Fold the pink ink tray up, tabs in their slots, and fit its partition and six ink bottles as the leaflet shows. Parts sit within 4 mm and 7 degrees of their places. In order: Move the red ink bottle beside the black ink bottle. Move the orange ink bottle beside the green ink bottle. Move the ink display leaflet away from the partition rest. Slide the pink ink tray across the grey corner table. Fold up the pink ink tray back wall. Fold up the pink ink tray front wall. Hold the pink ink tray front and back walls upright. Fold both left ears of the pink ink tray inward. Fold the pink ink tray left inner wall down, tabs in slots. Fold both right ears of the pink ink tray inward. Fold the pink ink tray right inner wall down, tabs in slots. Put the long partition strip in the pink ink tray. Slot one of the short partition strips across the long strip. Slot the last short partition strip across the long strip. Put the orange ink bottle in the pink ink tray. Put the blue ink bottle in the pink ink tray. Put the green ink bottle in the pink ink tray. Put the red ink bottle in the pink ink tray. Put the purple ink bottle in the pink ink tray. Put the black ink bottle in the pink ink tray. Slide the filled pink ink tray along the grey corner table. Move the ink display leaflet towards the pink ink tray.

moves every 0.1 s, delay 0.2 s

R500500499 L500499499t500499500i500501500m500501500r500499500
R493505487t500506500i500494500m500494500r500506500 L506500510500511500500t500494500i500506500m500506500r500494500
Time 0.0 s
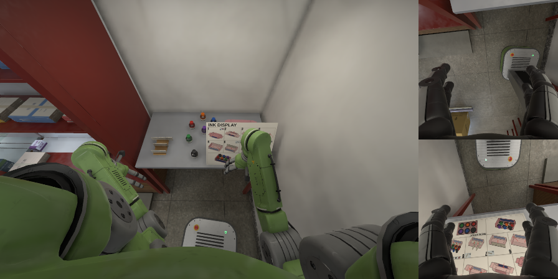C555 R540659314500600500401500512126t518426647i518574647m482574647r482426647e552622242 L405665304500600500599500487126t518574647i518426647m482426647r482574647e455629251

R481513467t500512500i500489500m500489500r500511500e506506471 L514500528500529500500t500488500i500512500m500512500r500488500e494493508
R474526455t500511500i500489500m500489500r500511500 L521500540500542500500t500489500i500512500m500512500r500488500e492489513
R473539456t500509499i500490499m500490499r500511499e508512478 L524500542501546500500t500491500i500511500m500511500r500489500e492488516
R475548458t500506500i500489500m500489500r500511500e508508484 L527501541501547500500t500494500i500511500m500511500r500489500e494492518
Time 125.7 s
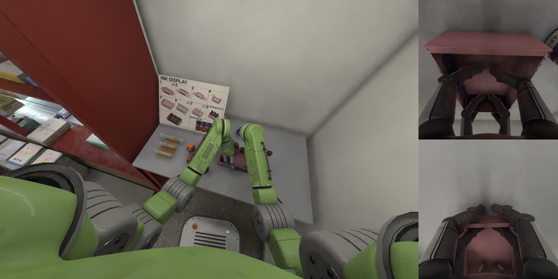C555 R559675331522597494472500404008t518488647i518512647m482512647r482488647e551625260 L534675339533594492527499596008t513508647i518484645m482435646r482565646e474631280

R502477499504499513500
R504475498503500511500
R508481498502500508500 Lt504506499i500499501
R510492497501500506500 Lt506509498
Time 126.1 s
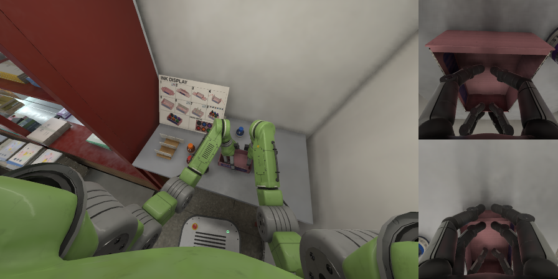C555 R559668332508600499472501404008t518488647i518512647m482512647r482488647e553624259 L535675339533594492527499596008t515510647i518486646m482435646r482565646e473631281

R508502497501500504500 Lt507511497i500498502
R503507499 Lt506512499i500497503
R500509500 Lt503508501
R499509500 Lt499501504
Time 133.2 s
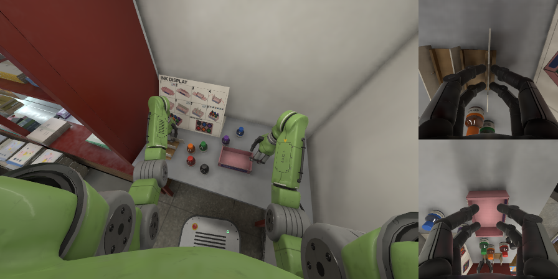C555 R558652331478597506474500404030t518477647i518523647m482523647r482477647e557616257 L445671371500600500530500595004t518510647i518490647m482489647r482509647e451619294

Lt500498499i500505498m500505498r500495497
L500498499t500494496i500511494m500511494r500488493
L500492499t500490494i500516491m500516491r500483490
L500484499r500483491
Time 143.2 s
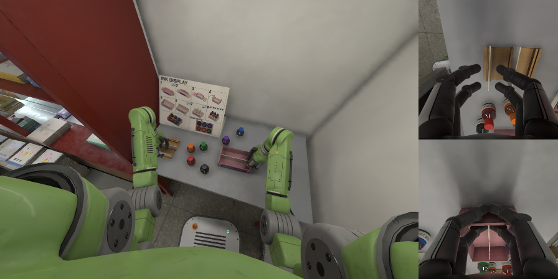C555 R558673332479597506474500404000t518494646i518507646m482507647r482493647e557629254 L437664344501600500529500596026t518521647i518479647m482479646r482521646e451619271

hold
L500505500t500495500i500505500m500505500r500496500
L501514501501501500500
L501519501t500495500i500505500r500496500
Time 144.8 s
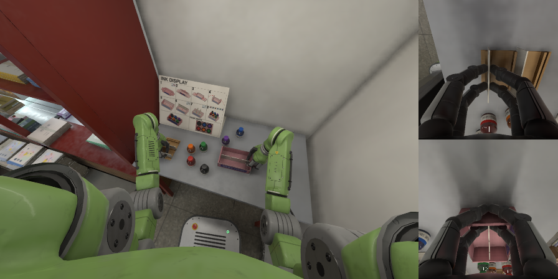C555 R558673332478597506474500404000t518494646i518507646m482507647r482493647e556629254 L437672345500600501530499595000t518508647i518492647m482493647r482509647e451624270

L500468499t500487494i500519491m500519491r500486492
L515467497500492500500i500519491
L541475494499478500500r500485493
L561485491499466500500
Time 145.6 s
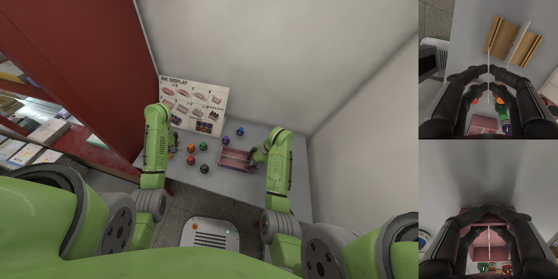C555 R558673332479598506474500404000t518494646i518507646m482507647r482493647e556629255 L458656342499600501491499600000t518506646i518494647m482495646r482507646e456619269

L570498494500461499500
R500499499 L570499494500461499500
L570500495500461498500
L570502496500461498500
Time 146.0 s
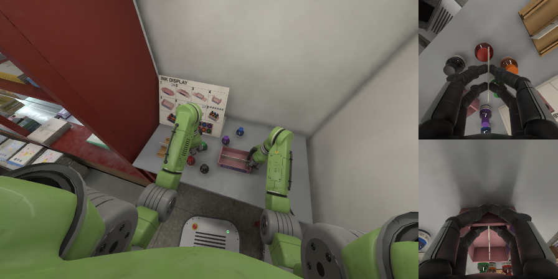C555 R558673332479598506474500404000t518494646i518507646m482507647r482493647e556629254 L486655340499600500440499580000t518506646i518494647m482495646r482507646e463620272

L570504497501461499500
L564506498501464499500
L556507499501469499500
L539506499500478498500
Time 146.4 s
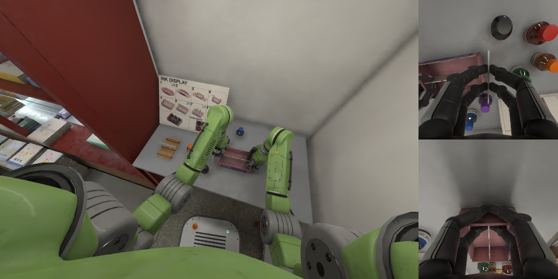C555 R558673332479598506474500404000t518494646i518507646m482507647r482493647e556629254 L514656339499600500407499537000t518506646i518494647m482495646r482507646e475621280

L519502499500489498500
hold
hold
L498500499
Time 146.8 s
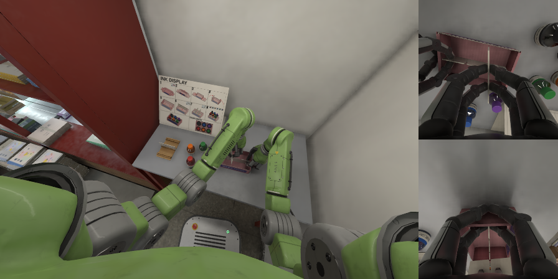C555 R557673332478597506474500404000t518494646i518507646m482507647r482493647e555629254 L531659339499600500400499506000t518506646i518494647m482495646r482507646e484623284

hold
hold
hold
L499504499501501500500i500517492m500516493r500484492
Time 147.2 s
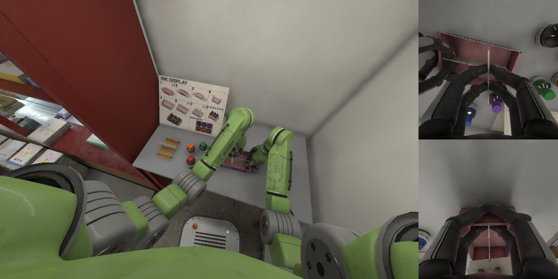C555 R558673332478597506474500404000t518494646i518507646m482507647r482493647e556629254 L531659339500600500400500506000t518506646i518494647m482495646r482507646e484624285

L499509499501502500500
L499511498500503500500
L500510499500503500500e499502499
L499509499500508500500
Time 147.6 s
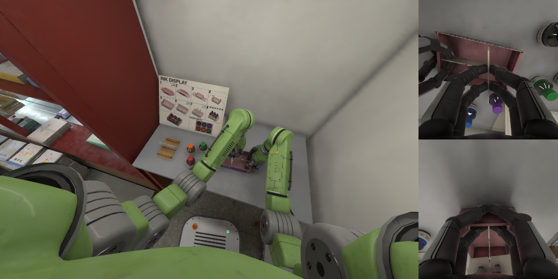C555 R557673332478597506474500404000t518494646i518507646m482507647r482493647e556629254 L531661339500600501400500507000t518506646i518494647m482495646r482507646e484626284

L499508499500513500500
L499508499500514500500
L499507499501511500500
L499507499501507500500
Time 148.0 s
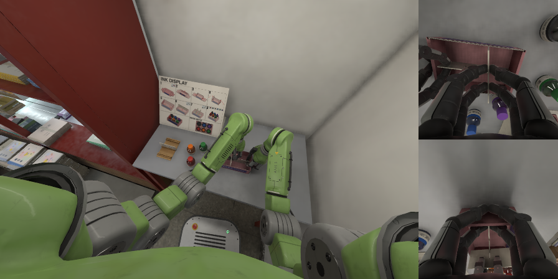C555 R557674332478597506474500404000t518494646i518507646m482507647r482493647e556630254 L531666339500600500402500518000t518506646i518494647m482495647r482507646e483627283

L499507499
L499508499
L499509499
L499510499
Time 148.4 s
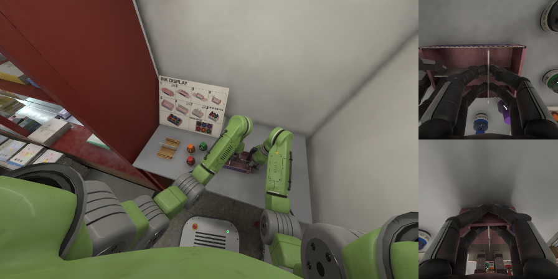C555 R558674332478597506474500404000t518494646i518507646m482507647r482493647e556629254 L531669339499600501404499529000t518506646i518494647m482495647r482507646e483629283

L499509499
L500506499
hold
hold
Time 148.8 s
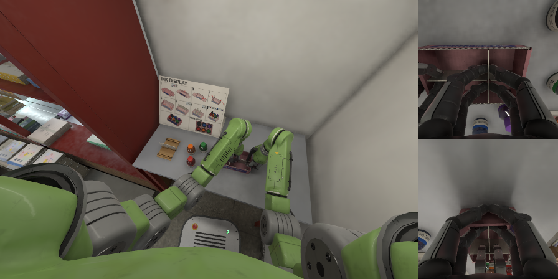C555 R558674332478597506474500404000t518494646i518507646m482507647r482493647e556629254 L531673339499600501404499529000t518506646i518494647m482495647r482507646e482630282

hold
Rt500500499i500499499m500496498r500502498 Lt500494497i500509496m500508496r500491496
Rt500490501i500509501m500508500r500491500 Lt501500500i500501500m500501500r500499500
Rt500478501i500521501m500520500r500479500 Lt500501500i500499500m500499500r500501500
Rt500476501i500524501m500524500r500476500 L499500499t500501500i500498500m500498500r500501500
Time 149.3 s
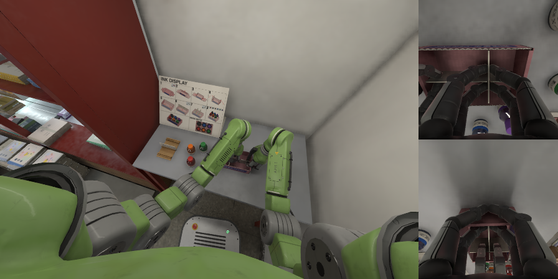C555 R558674332478597506474500404000t518493646i518507646m482507647r482492646e556629254 L531673339499600501404499528000t518507647i518494647m482495647r482508646e482631282

Rr500482500 Lt500502500i500498500m500498500r500502500e500495501
Lt500502500i500497500m500497500r500502500
Lt500508500i500491500m500490500r500509500
Lt500511500i500488500m500487500r500512500
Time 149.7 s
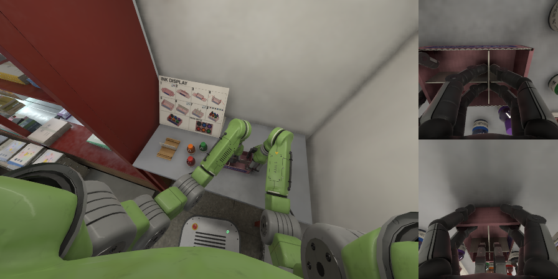C555 R557674332478597506474500404045t518469647i518530647m482530647r482470646e556629254 L531674339499600501404499529002t519509647i518491647m482492647r482510646e482630282

Rm500502500r500498500 Lr500509500
hold
hold
Rm500503501
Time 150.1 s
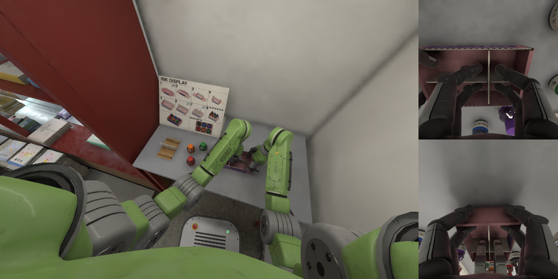C555 R557674332478597506474500404048t518468647i518532647m482531646r482469646e556629254 L531674339499600501404499529023t519520647i518481647m482481647r482520646e482630282

R499496499r500497501 L499496499
R499489499 L499491499
R499480499 L499483499
R500472499m500500499r500501500 L499475499
R504470495498509499500m500499499 L487470499499507500500
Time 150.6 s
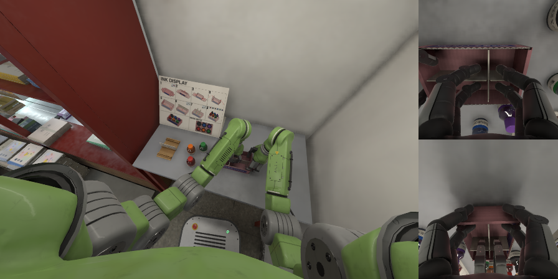C555 R557672332478597506474500404048t518468647i518532647m482533647r482467647e556629254 L531672339499600501404499529026t519521647i518479647m482479647r482521647e482630282

R512473488493527498500 L464470499499519500500
R519479482490542497500 L443476502500529500500
R523482481490548496500 L433486507500533500500
R527486484491548495500 L430494512499534501500
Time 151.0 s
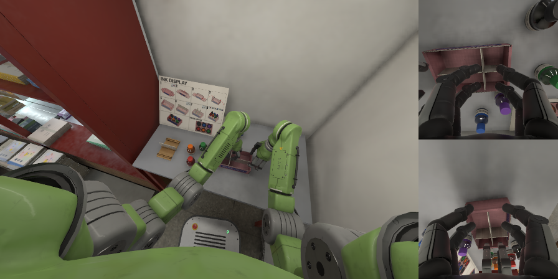C555 R560661329480598505458497409048t518468647i518532647m482532646r482468647e556624254 L525661339500600501408500539026t519521647i518479647m482479647r482521647e479625281

R532491489491549494500 L431499514499534502500
R535497494492549494500 L432502516500534502500
R536501499494548494500 L432505517500534501500
R532501500496543494500 L431506517500534501500
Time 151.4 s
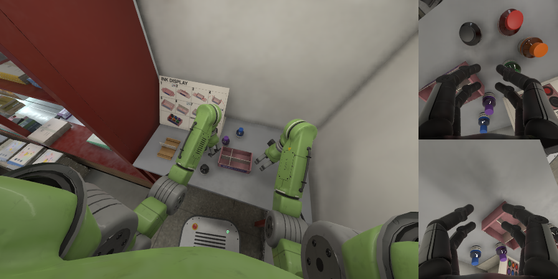C555 R572656324490599503410492457048t518468647i518532647m482532646r482468647e557621253 L498657343501600501436500577026t519521647i518479647m482479647r482521647e467620277

R524497499497535495500 L431507516500533501500
R514495498498523496500 L432507516501533501500
R506496498500511498500 L432508516501534501500
L436509515501532501500
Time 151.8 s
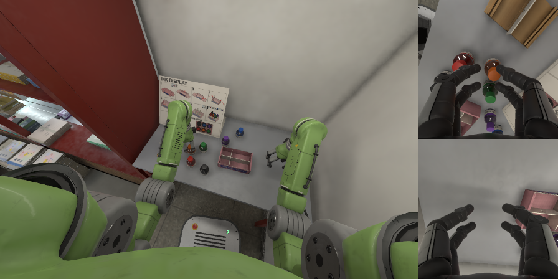C555 R584656323498600500401498516048t518468647i518532647m482532646r482468647e560621256 L471659350501600500478500598026t519521647i518479647m482479647r482521647e459618276

L445509513501527501500
L462507509501519502500
L481503504
hold
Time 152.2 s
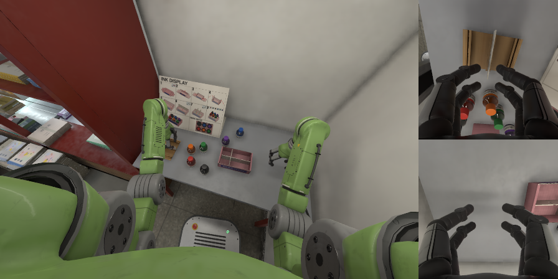C555 R586655323500600500403500526048t518468647i518532647m482532646r482468647e560620256 L446663356501600500521500598026t519521647i518479647m482479647r482521647e452616281

hold
Re499489499 L501499499500500500500e500488499
Re499489499
Re499489499
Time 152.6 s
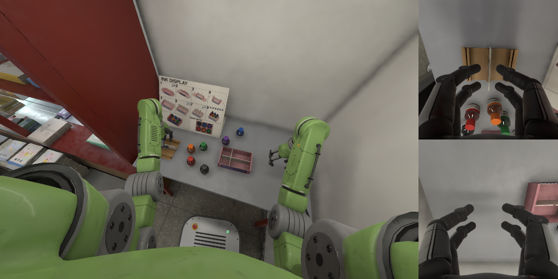C555 R586655323500600500403500526048t518468647i518532647m482532646r482468647e560620256 L441664357500600501529499596026t519521647i518479647m482479647r482521647e451615281

Re499489499
hold
hold
L500510500500501500500t500494500i500506500m500506500r500495500
L501520501
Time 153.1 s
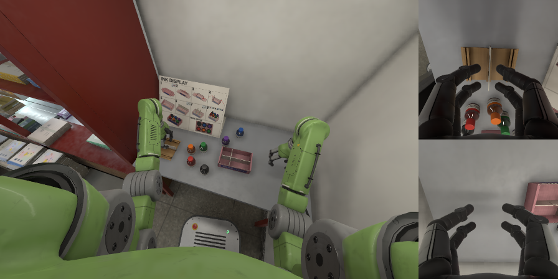C555 R586655323500600500403500526048t518468647i518532647m482532646r482468647e560620256 L441664357500600500529500596026t519521647i518479647m482479647r482521647e451612281

L501523501500501500500t500494500i500506500r500495500
L500517500t500494500i500506500m500506500r500495500
L500510499t500494500i500506500m500506500r500495500
Lt500494500i500506500m500506500r500495500
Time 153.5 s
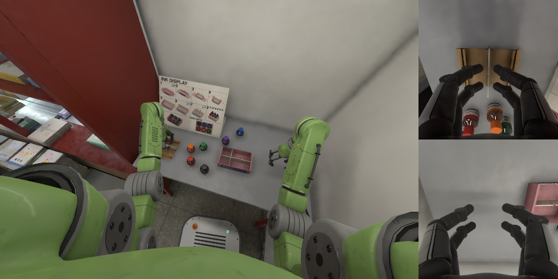C555 R586655323500600500403500526048t518468647i518532647m482532646r482468647e560620256 L441670358500600500530500595015t519515647i518484647m482484647r482517647e451615282

Lt500494499i500507499m500506499r500495500
Lt500495499i500507499m500506499r500495500
Lt500496500m500505500r500495500
Lt500499500i500501500m500501500r500495500
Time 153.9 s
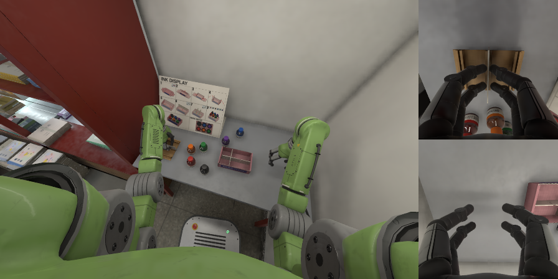C555 R586655323500600500403500526048t518468647i518532647m482532646r482468647e560620256 L441673358500600500530500595001t519508647i518491647m482491647r482511647e451616281

Lt500497499i500505498m500503499r500497499
L500499499t500493496i500511495m500510495r500492496
L499493499t500489494i500518491m500516492r500486493
L499484499t500488493i500519490m500517491r500485492
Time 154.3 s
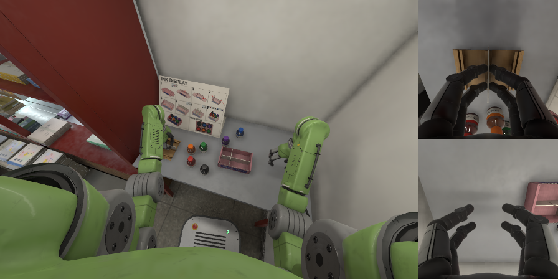C555 R586655323500600500403500526048t518468647i518532647m482532646r482468647e560620256 L441673358500600500530500595000t519507647i518492648m482492647r482508647e451616281

L500472499t500488494i500518491m500516492
L505465499500498500500
L526467496500487500500t500489495
L550474493500474500500
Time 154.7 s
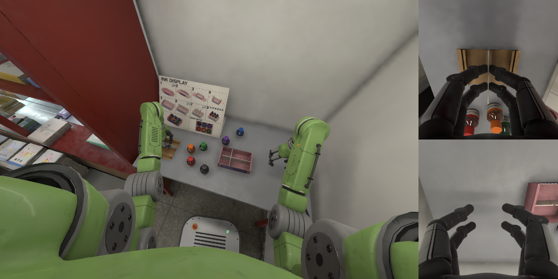C555 R586655323500600500403500526048t518468647i518532647m482532646r482468647e560620256 L441667358500600500530500595000t519506646i518493647m482494646r482507646e451614281

L564482490499467500500
L568488488499465499500
L569495486499465499500
L568500485500465499500
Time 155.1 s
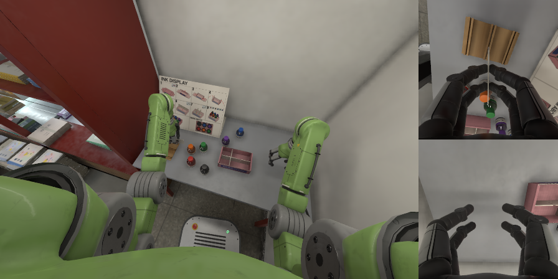C555 R586655323500600500403500526048t518468647i518532647m482532646r482468647e560620256 L458656356499600501501499600000t519506646i518494647m482494646r482507646e456611280

L568503484500465499500e521508499
L568505483500466499500e521505500
L567507482500466499500
L568507482500465499500
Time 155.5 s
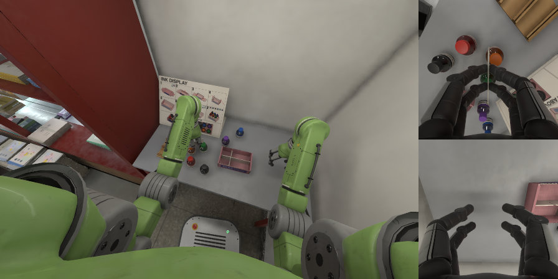C555 R586655323500600500403500526048t518468647i518532647m482532646r482468647e560620256 L485655350499600501453499589000t519506646i518494647m482494646r482507646e464615279

L568507482500465499500e528505506
L567506482500465499500
L567504481500466499500
L565502482500467498500
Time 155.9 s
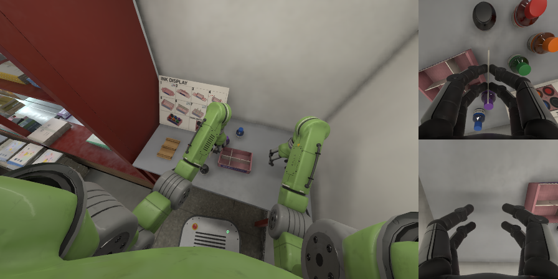C555 R586654323500600500403500526048t518468647i518532647m482532646r482468647e560620256 L513657344499600500418499557000t519506646i518494647m482494646r482507646e474617281

L554501485500472498500
L539500489501479498500
L520499494501489499500
L506499498
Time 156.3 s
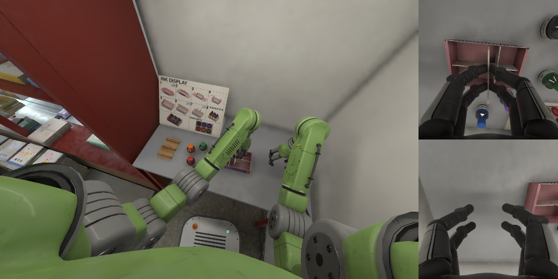C555 R586654323500600500403500526048t518468647i518532647m482532646r482468647e559620256 L538659337499600500401499515000t519506646i518494647m482494646r482507646e487618284

hold
hold
L500505498500500498500
L501510497
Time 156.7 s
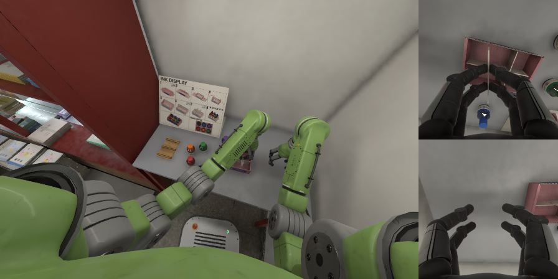C555 R586654323500600500403500526048t518468647i518532647m482532646r482468647e560620256 L544659336499600500400499505000t519506646i518494647m482494646r482507646e490618285

L500511497
L500509498500501500500
L499508499500507500500
L499508500500513500500
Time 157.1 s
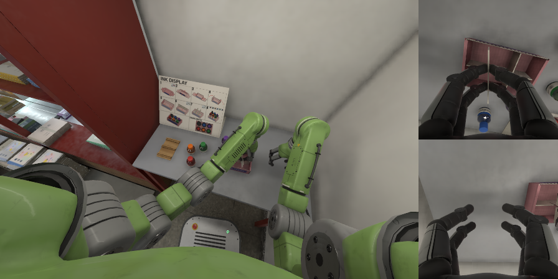C555 R586655323500600500403499526048t518468647i518532647m482532646r482468647e560620256 L544662335501600500400501505000t519506646i518494647m482494646r482507646e490620284

L498508499500514500500
L499508499500512500500
L499508499500507499500
L499507499
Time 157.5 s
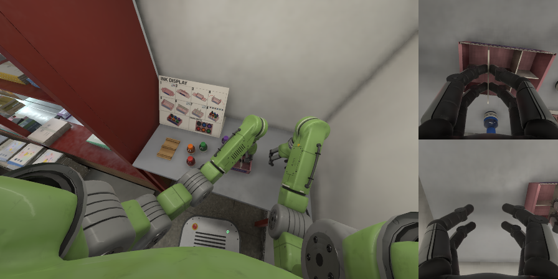C555 R586654323500600500403500526048t518468647i518532647m482532646r482468647e560620256 L544666335500600500402500519000t519506646i518494647m482494646r482507646e490621284

L499508499
L499509499
L499509499
L499509499
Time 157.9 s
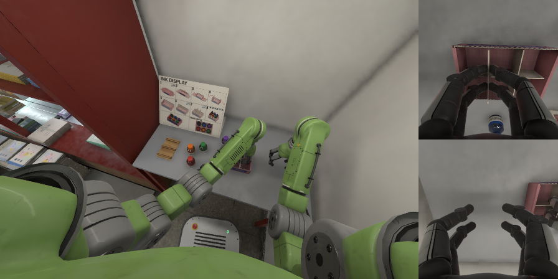C555 R586654323500600500403500526048t518468647i518532647m482532646r482468647e560620256 L544670335501600500403501525000t519506646i518494647m482494646r482507646e489623283

L499506499
hold
hold
Lt500491496i500513494m500512494r500490495
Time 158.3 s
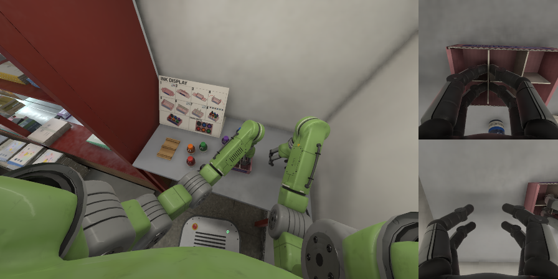C555 R586654323500600500403500526048t518468647i518532647m482532646r482468647e560620256 L544673335501600500403501525000t519506646i518494647m482494646r482507646e489624283

Lt500497498i500505498m500504498r500496498
Lt500501500i500499500m500499500r500501500
Lt500501500i500499500r500501500
Lt500502500i500498500m500498500r500501500
Lt500502500i500498500m500498500r500502500
Lt500506500i500494500m500494500r500506500
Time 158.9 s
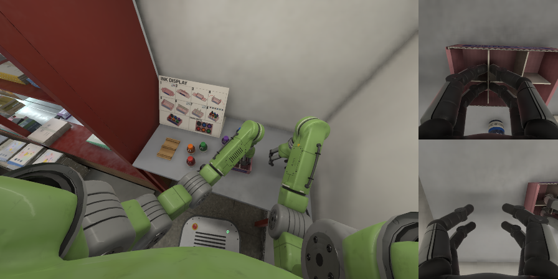C555 R586654323500600500403499526048t518468647i518532647m482532646r482468647e560620256 L544673335501600500403501525000t519508647i518492647m482492646r482509646e489624283

Lt500511500i500489500m500489500r500511500
Lt500515500i500485500m500484500r500516500
Lt500517500i500482500m500482500r500518500
Lt500513500i500486500m500485500
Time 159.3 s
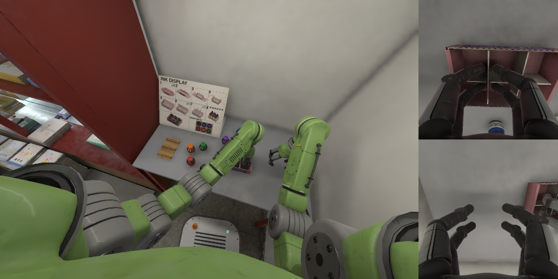C555 R586654323500600500403500526048t518468647i518532647m482532646r482468647e560620256 L544673335501600500403501525016t519516647i518485647m482485646r482516646e489624283

Lm500491500r500508500
hold
hold
L499498500
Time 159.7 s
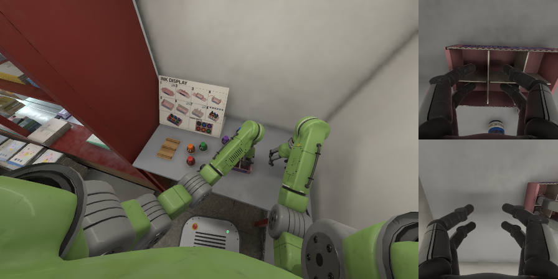C555 R586654323500600500403500526048t518468647i518532647m482532646r482468647e560620256 L544673335501600500403501525046t519531647i518469647m482469646r482531646e489624283

L499494500
L499487499
L499478499
L495473500
